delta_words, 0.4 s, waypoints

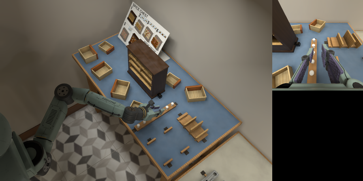R 131 1216 727, 67 57 47, 58 0 -82, 25. Base. Camera 1339, 0 82 58, 100 0 0

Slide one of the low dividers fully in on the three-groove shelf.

R right 116 down 39 near 83 tipaway 0 B500500500
